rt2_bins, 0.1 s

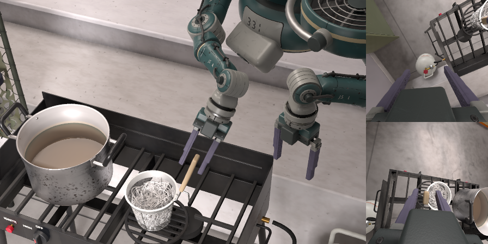R 462 72 285, 51 -10 -86, 35 -88 31, 40. L 349 282 353, 0 0 -100, 0 -100 0, 80. Camera 1159 787 1375, -50 -53 -69, -71 71 -3

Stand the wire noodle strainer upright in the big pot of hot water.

0 129 127 125 128 128 128 255 128 128 128 128 128 128 0
